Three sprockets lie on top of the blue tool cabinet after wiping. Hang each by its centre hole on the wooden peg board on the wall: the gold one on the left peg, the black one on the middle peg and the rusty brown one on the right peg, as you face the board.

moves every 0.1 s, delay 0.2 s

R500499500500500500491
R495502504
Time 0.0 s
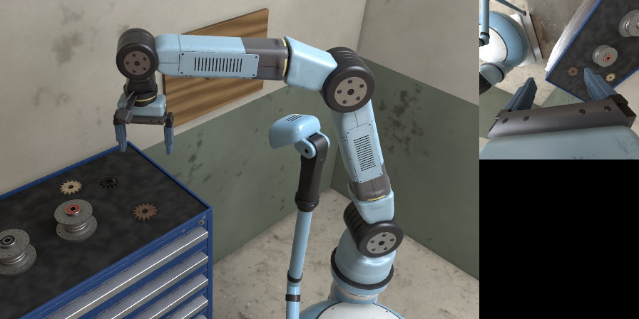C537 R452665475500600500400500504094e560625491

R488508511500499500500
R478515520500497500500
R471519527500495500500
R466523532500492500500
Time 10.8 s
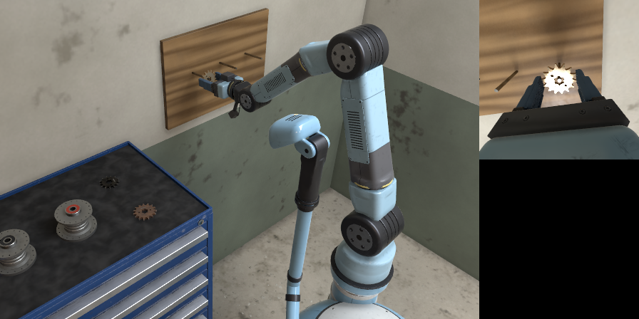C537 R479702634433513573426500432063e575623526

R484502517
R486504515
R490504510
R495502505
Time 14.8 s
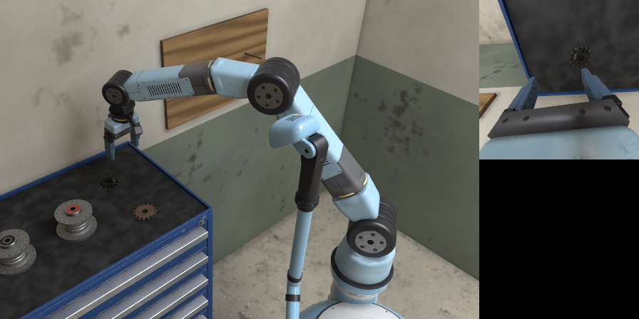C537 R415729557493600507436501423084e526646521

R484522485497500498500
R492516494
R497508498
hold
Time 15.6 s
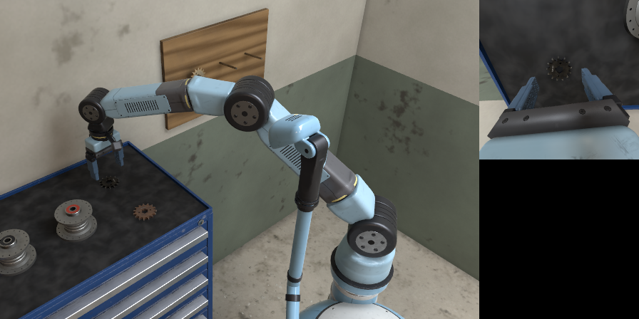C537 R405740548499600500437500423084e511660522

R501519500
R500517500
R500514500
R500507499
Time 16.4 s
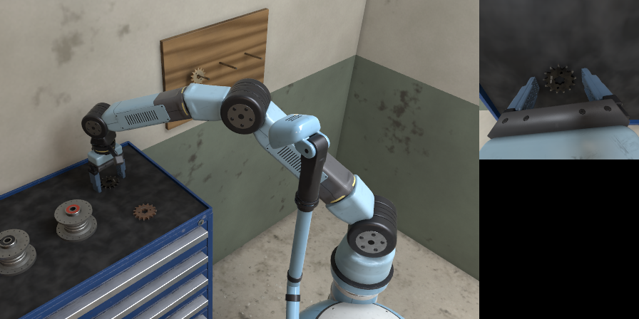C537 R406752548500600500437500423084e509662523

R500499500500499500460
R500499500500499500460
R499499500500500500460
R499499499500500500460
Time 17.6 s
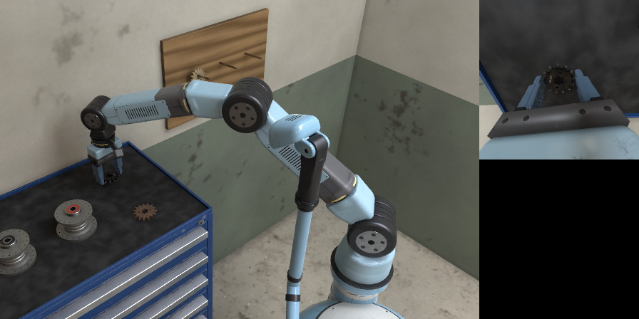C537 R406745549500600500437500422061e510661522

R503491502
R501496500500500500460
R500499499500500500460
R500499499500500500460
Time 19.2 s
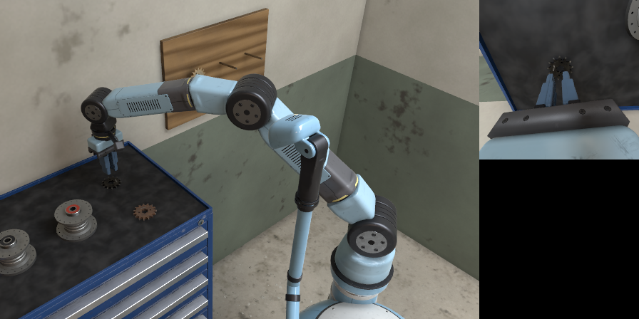C537 R407740548500600500436500423021e513658521

R500499500500500500540
R500499500500500500540
R500499500500500500532
hold
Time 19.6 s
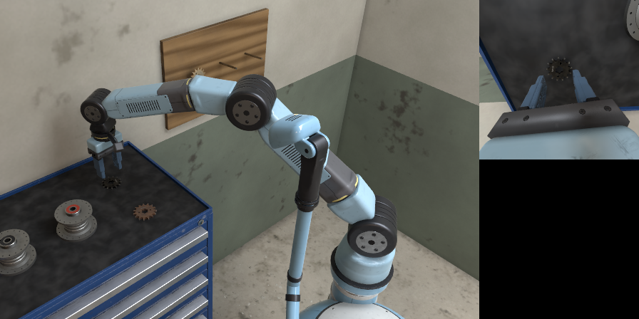C537 R407740548500600500436500424057e512658521

hold
hold
hold
hold
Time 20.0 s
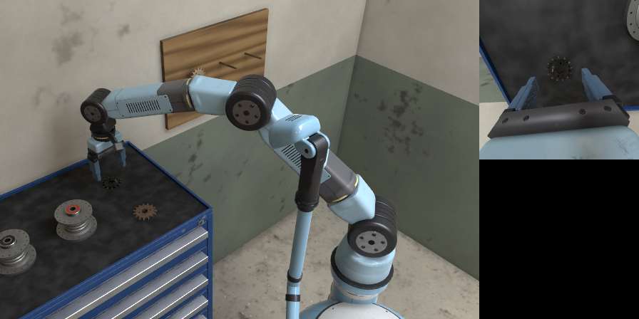C537 R407740548500600500436500424084e512658521

hold
hold
hold
R500507499
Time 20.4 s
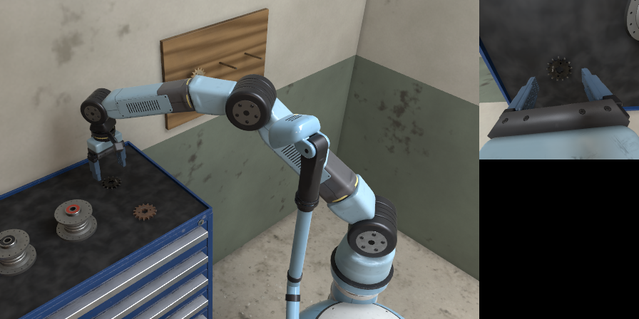C537 R407740548500600500436500424084e512658521

R500516499
R500521500
R500520500
R500518500
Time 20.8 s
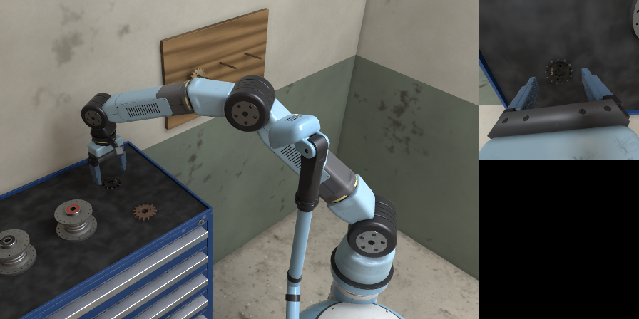C537 R407745548500600500436500424084e512659521

R500514499
R500508500
hold
hold
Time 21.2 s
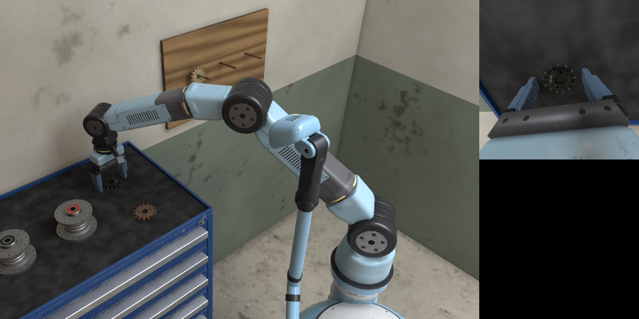C537 R407752548500600500436500424084e510661522

R500499500500500500460
R500499500500500500460
R500499500500500500460
R500499500500500500460
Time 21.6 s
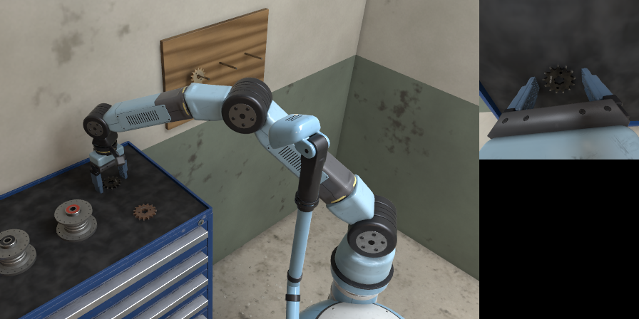C537 R407752548500600500436500424084e510661522

R500499500500500500460
R500499500500500500460
R500499499500500500490
R500499499500500500490
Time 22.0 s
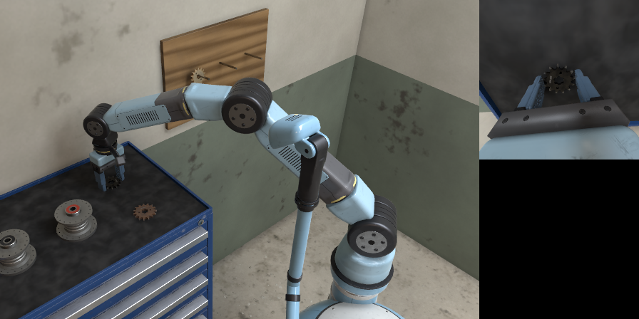C537 R407752548500600500436500424060e510661522

R500496500500500500490
R500489500
R502479501
R504472502
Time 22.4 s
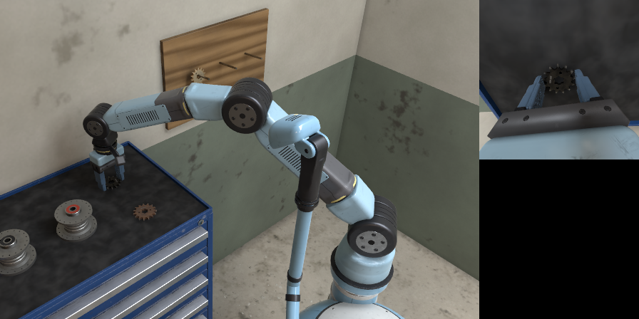C537 R407751548500600500436500424060e510661522

R506472503
R506477503
R504485502
hold
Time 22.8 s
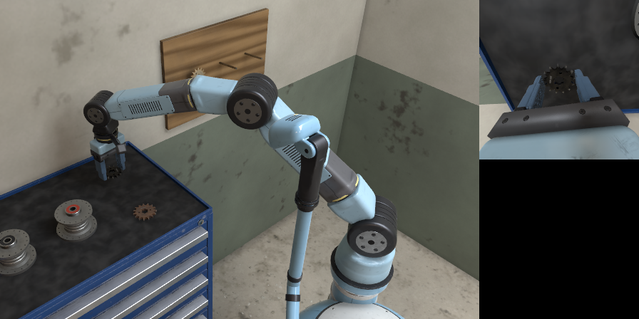C537 R409741549500600500436500424060e513657521

hold
hold
R507492506501500501500
R515485514502500501500
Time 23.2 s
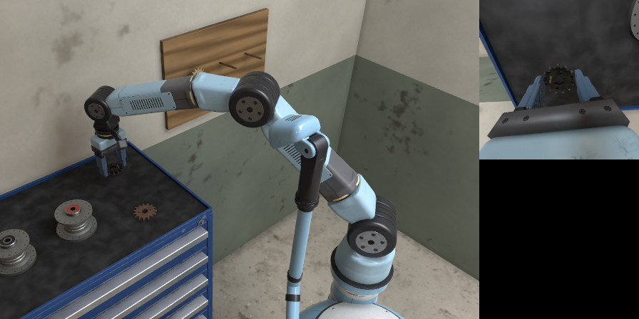C537 R410739549500600500436500424060e515656522

R526482523504501504500
R532485529507501506500
R537483533510501509500
R536486535511501511500
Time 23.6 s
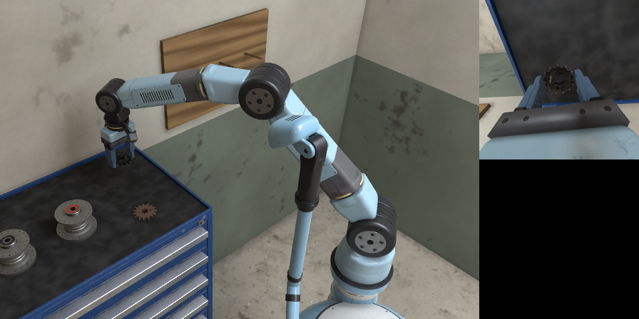C537 R418734557496600504435501424060e521650522

R538486536511502513500
R537487536512501513500
R537485535512501513500
R537486535511501513500
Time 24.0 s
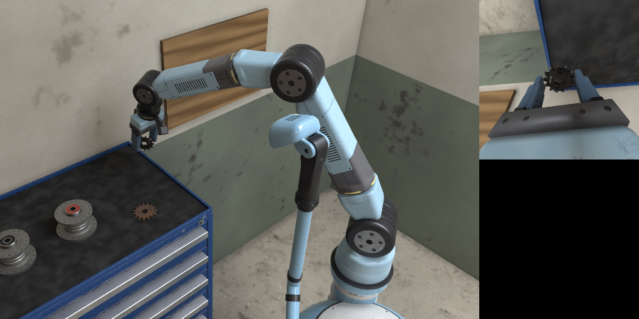C537 R433728572479596520433501425060e540636520

R538486535511500514500
R538486535511500514500
R538485535511501513500
R537485535512501513500
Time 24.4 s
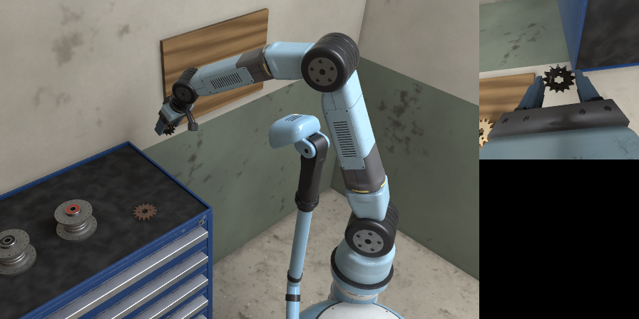C537 R449723588460584535433499426060e558627517

R537485535512500513500
R538485535512500512500
R539485536512501512500
R539484535512502512500
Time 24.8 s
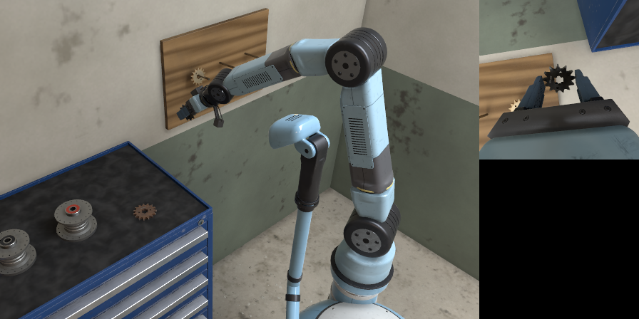C537 R467716606444565550433499426060e575621515

R539484536513502512500
R539484535513503512500
R539485536513503512500
R539484535513503512500
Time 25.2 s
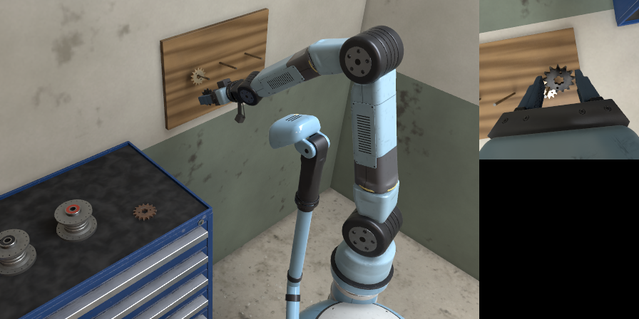C537 R482711619436547561431500427060e581620515

R539485536512504511500
R537485535511504511500
R532487534508503508500
R527490530505501505500
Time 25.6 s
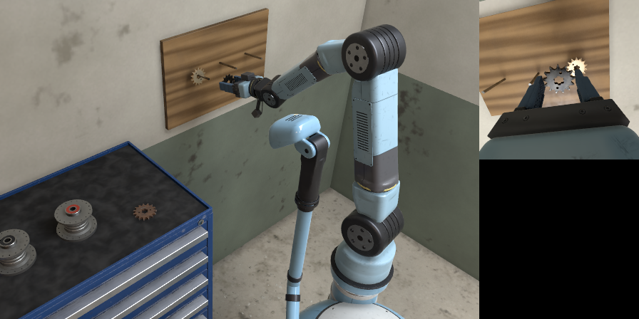C537 R499704635433523571428500431060e583621519

R517493525503501502500
R508496520
R502497511
hold
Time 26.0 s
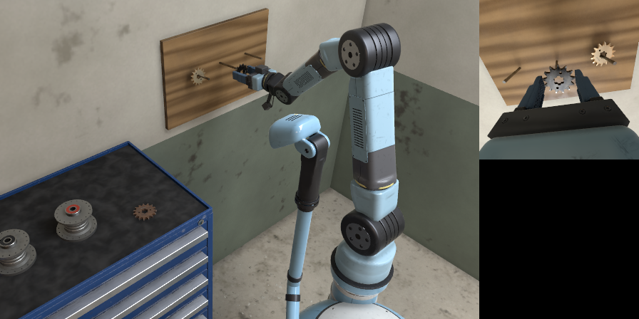C537 R508701648433514573426500433060e582622525

hold
R500499499
R499499500
R496500504
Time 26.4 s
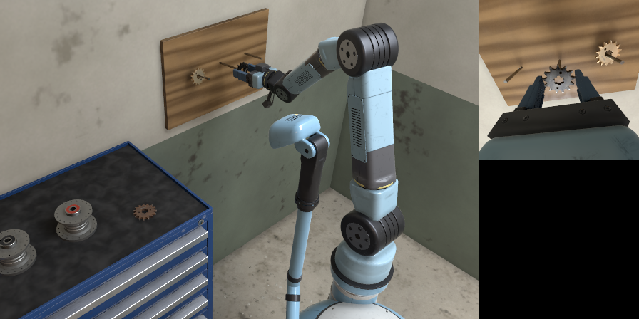C537 R509701650433514573426500433060e581623527

R492500508
R490500510500499501500
R490500509
R491501510
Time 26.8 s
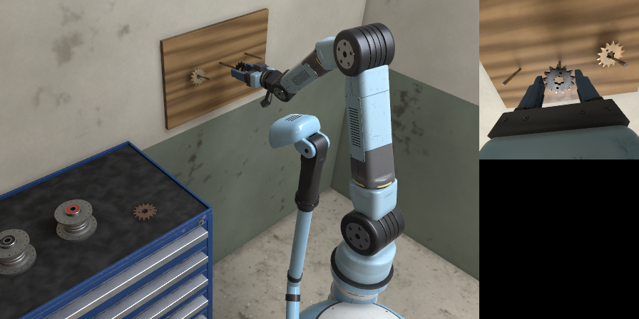C537 R506701652433514573426500433060e579623529

R491500510
R489501513
R486502515
R485502516
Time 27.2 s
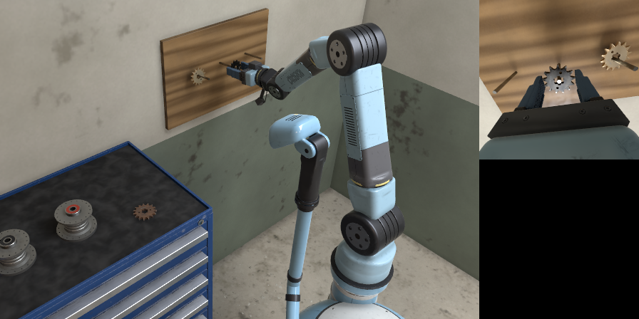C537 R502702657433514573427499432060e576625533

R485502516
R488503513
R492504509
R496501504
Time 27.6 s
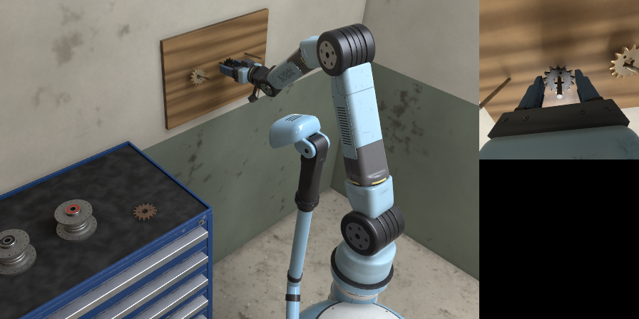C537 R495704664433514573427499432060e570629540

hold
hold
R500500499500500499525
hold
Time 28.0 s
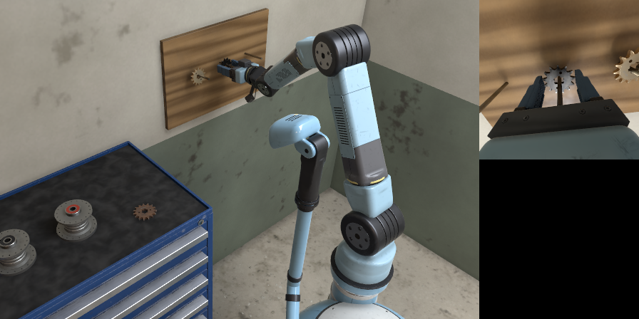C537 R494705666433513573427499432060e569630541

hold
hold
hold
R500498500
